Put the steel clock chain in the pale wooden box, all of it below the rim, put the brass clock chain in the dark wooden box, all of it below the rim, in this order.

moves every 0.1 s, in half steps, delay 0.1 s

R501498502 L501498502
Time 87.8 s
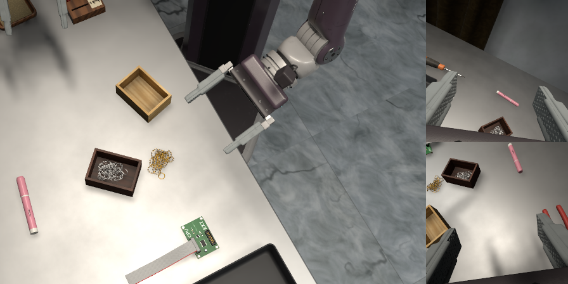C567 R446802428512574433402497479094e457693475 L526765364423531444437478575094e577683424

L497506502502500499500
L489518502507498496493
L476538504512498490500
L466558506519496485490
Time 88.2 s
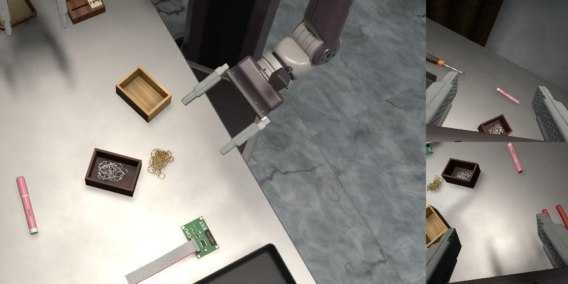C567 R446802428512574433402497479094e457693475 L524768364424534445436477573087e576684423

L457572507523494480500
L451580506525494479494
L449582507526494478500
L451582508525492476494
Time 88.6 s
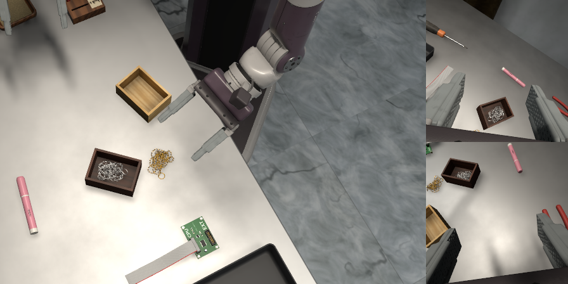C567 R446802428512574433402497479094e457693475 L514785365432553450430474567076e567688420

L451582508525490476500
L451584508522490476495
L449582507520488475500
L451582508517484475500
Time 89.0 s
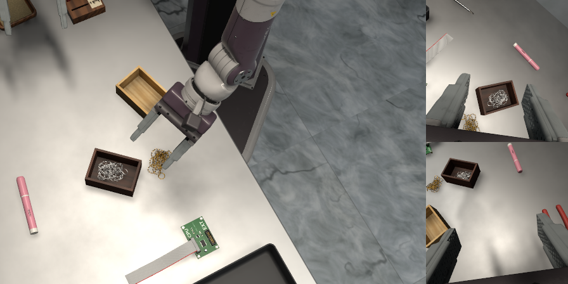C567 R446802428512574434402497479094e457693475 L501806366449575457420477556065e550699415

L463560510511488481500
L484526508
hold
hold
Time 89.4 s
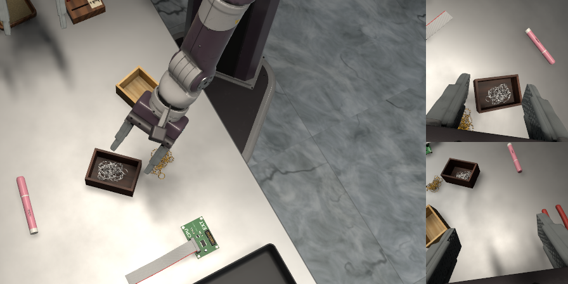C567 R446802428512574433402497479094e457693475 L495814367458581459416482551065e543705416

hold
hold
hold
Le562564565
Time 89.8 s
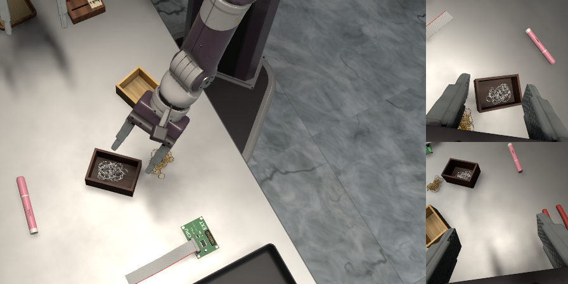C567 R446802428512574433402497479094e457693475 L496814367458581459416482551065e543705416

L503498501500498500500
hold
Re499500498 L511496502e519520518
L502500499
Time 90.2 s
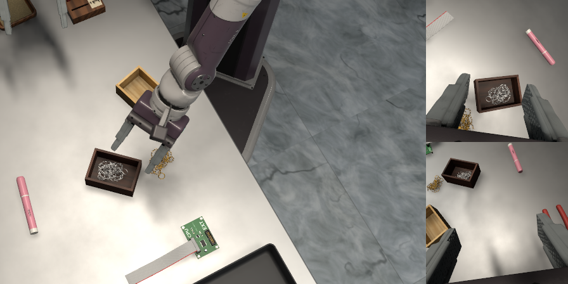C567 R446802428512574433402497479094e457693475 L496813367458581459415481550065e551713424

L501504497499500498494
L484528501499492491500
L463560505499484484495
Re499500498 L454574511497480481500e442586507
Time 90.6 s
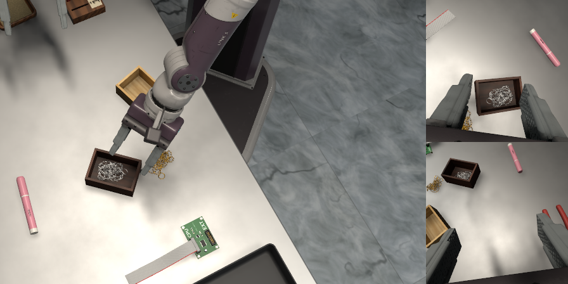C567 R446802427512574434402497479094e457693474 L493818367463583457413485547054e551718426

L456572510494478483500
L464556507491482487500
L477538508495488492500
L490518507495494496500
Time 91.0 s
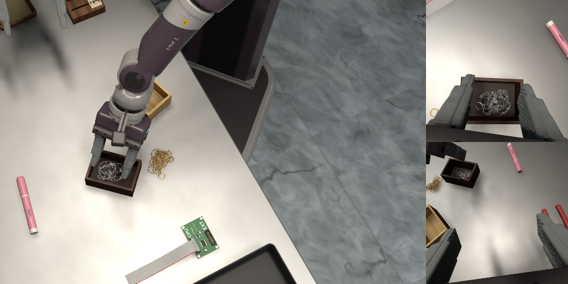C567 R446802427512574434402497479094e457693474 L484833368481585450406499534054e538738427

L499506503497498499500
hold
L501498502
hold
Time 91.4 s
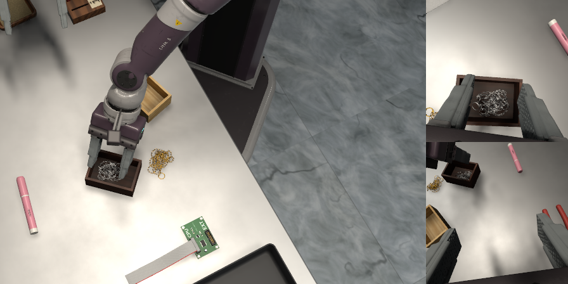C567 R446802428512574433402497479094e457693474 L484834368482584449406500533054e537739428

hold
hold
L504496502
hold
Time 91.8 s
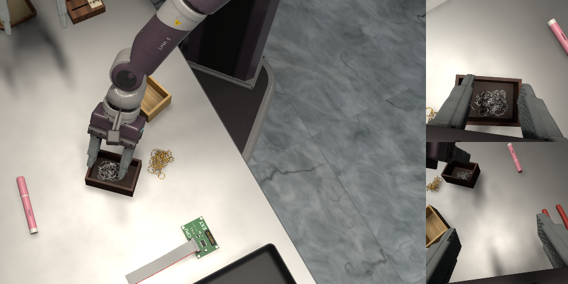C567 R446802428512574433402497479094e457693474 L483834369482584449406500533054e537739428

L503496501
hold
hold
L508512505502494499500
L510526508502490499500
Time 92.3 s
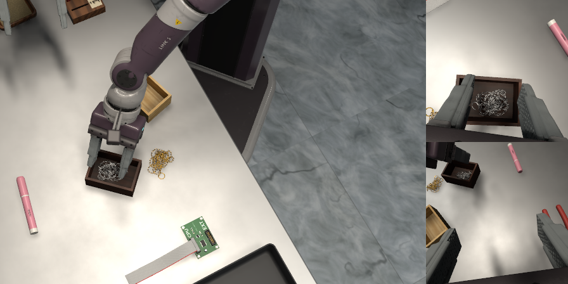C567 R446802428512574433402497479094e457693474 L484835369483584449405500531054e537740428

L511540510500488500500
L510548508500488500500
L509548506e488536496
L504542502
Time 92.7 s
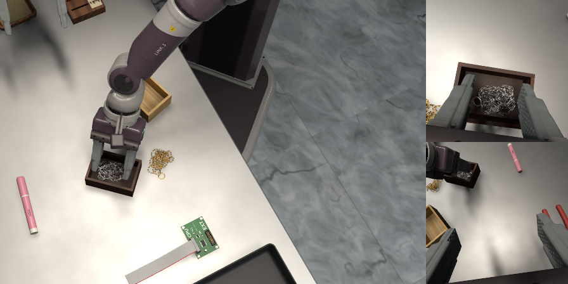C567 R446802428512574433402497479094e457693474 L485844370487585449403500524054e536746428

L503532501
L503522501e492516495
L504512502
L505508504500500500497
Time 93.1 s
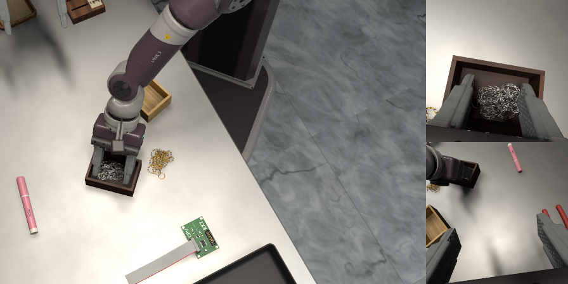C567 R446802428512574433402497479094e457693474 L485850370487585448403500524054e534751427

L507506503
L507506503501500497496
hold
L508506502501500497496
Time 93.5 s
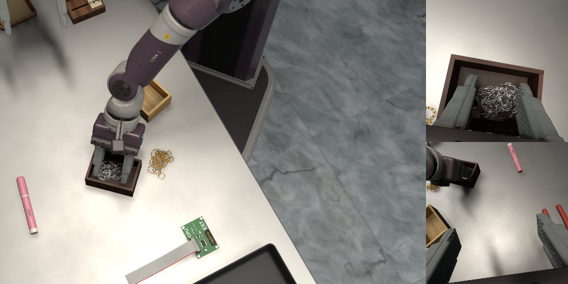C567 R446802428512574433402497479094e457693474 L485850370486585448403499524048e534751427

hold
L508506502501500497496
hold
L507504500501500497496
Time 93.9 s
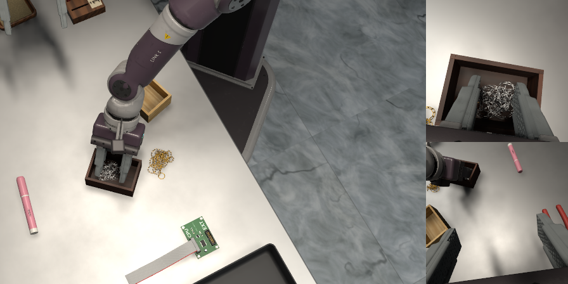C567 R446802428512574433402497479094e457693474 L485850370486585448403499524041e534751427

hold
L508506502501500497496
hold
L508504502501500497496
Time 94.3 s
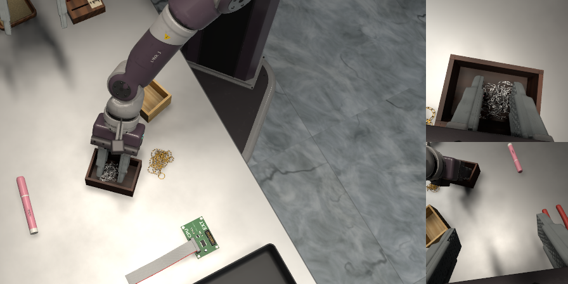C567 R446802428512574433402497479094e457693474 L485850370486585449403499524033e534751427

hold
L508504502499498498496
hold
L507506500501500497496
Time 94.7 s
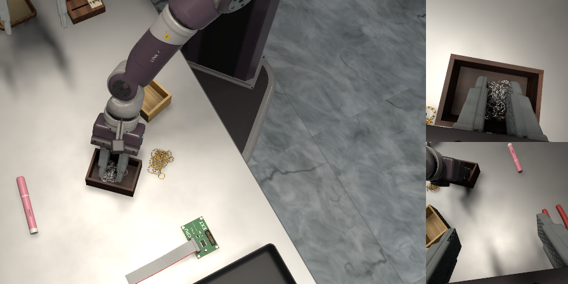C567 R446802428512574433402497479094e457693474 L485850370487584448403499523026e534751427

hold
L508504502501500497496
hold
L507506500502500499496
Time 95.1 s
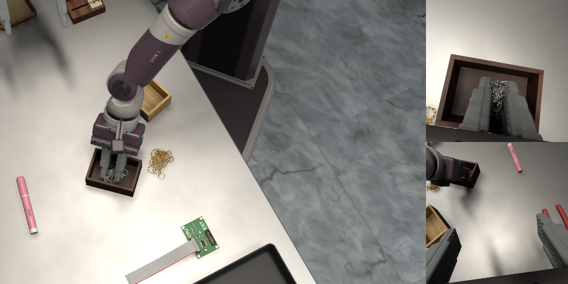C567 R446802428512574433402497479094e457693474 L485850370487585448403500524019e534751427

hold
L508504502499500498496
hold
L506506501501500497496
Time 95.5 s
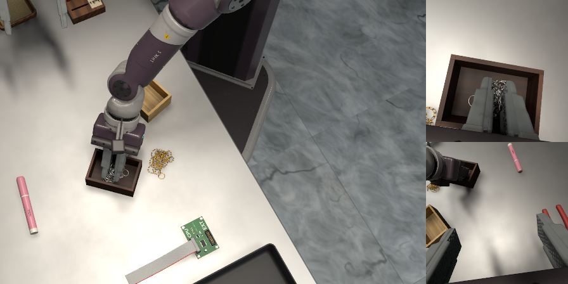C567 R446802428512574433402497479094e457693474 L485850370487584448403499524015e534751427

hold
hold
hold
L507506503500500500496
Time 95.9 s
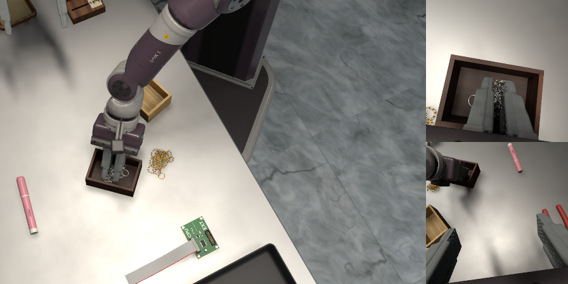C567 R446802428512574433402497479094e457693474 L485850370487585448403500524014e533751427

hold
L506506501502500499505
hold
hold
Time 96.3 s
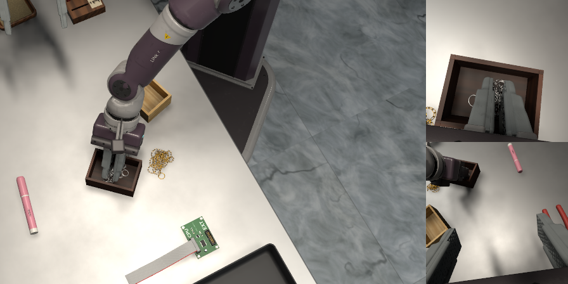C567 R446802428512574433402497479094e457693474 L485850370487585448403499524012e534751427

L508490502
L508474502
L506454501499500498505
L504438502
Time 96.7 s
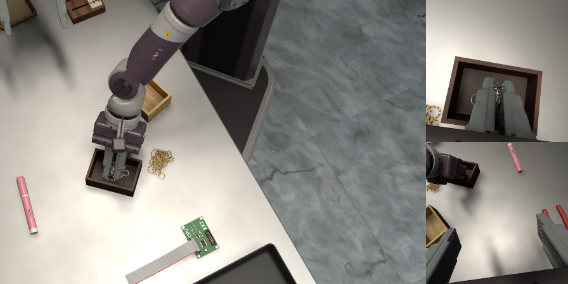C567 R446802427513574434402497479094e457693474 L486846370487585449403500524011e534748427

L502422503500498500500
L504408502498496501500
L504398502497494499500
L506396501497494499500
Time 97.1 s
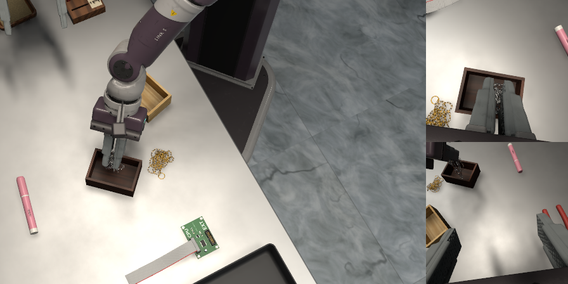C567 R446802428513574433402497479094e457693474 L486826370488584447402500522011e537731430

L503396501497496499500
L504406502497496499500
L504426502497496499500
L504452502
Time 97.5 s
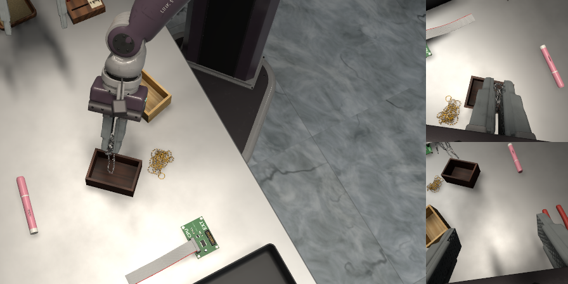C567 R446802428513574433402497479094e457693474 L486808370489582444402500520011e539719432

L503476501500498500500
hold
hold
hold
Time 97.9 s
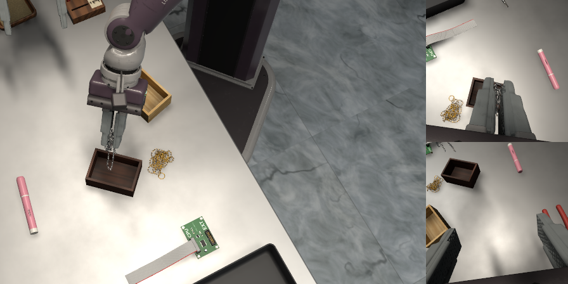C567 R446802428512574433402497479094e457693474 L486804370489582444402500519011e540715433

hold
hold
hold
hold
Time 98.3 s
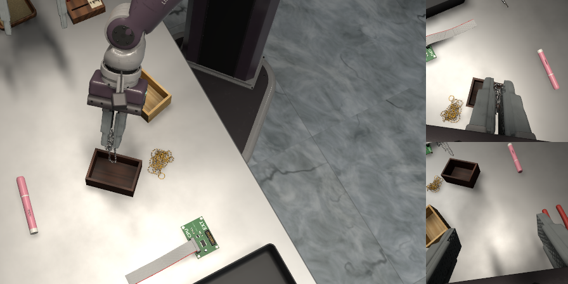C567 R446802428512574433402497479094e457693474 L486804370489582444402500519011e540715433

hold
hold
hold
hold
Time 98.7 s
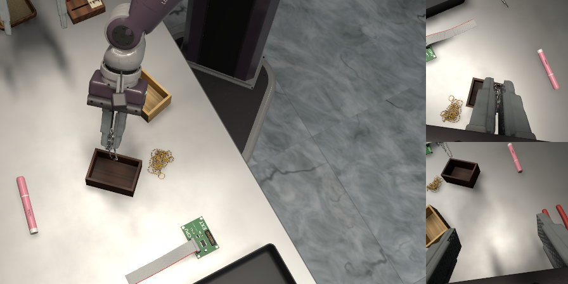C567 R446802428512574433402497479094e457693474 L486804370489582444402500519011e540715433

hold
hold
hold
hold
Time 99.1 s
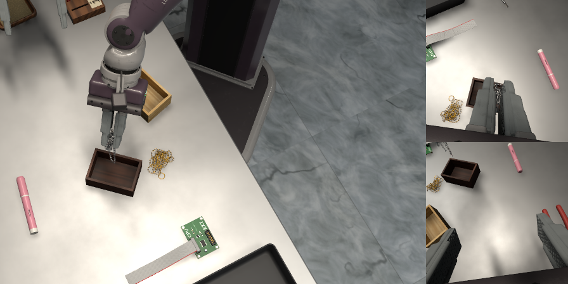C567 R446802428512574433402497479094e457693474 L486804370489582444402500519011e540715433

hold
hold
hold
hold
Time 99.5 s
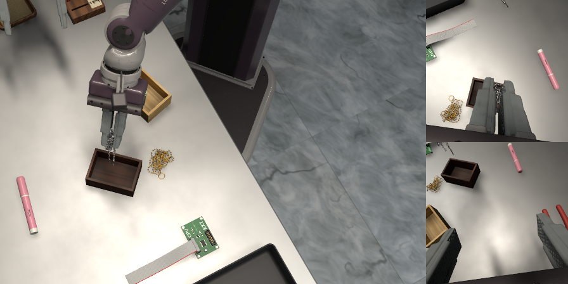C567 R446802428512574433402497479094e457693474 L486804370489582444402500519011e540715433

hold
hold
hold
hold
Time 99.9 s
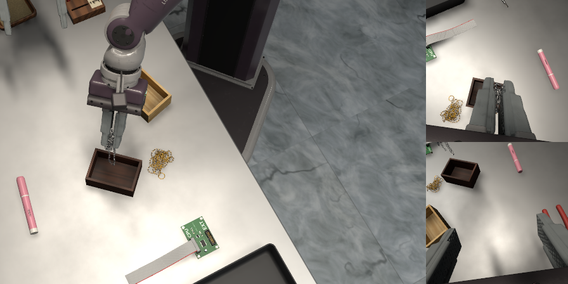C567 R446802428512574433402497479094e457693474 L486804370489582444402500519011e540715433

hold
hold
hold
hold
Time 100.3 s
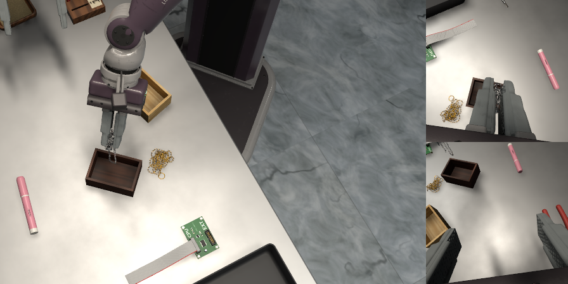C567 R446802428512574433402497479094e457693474 L486804370489582444402500519011e540715433

hold
hold
hold
hold
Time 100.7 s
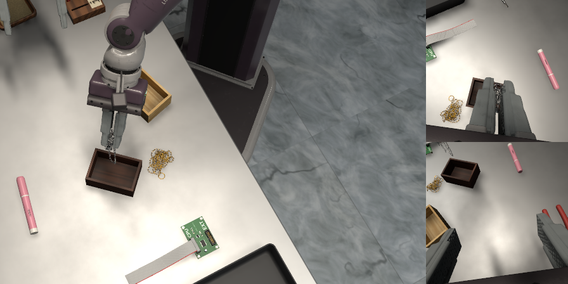C567 R446802428512574433402497479094e457693474 L486804370489582444402500519011e540715433

hold
hold
hold
hold
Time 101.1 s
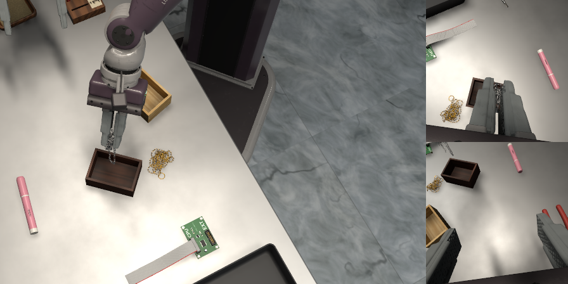C567 R446802428512574433402497479094e457693474 L486804370489582444402500519011e540715433

hold
hold
hold
hold
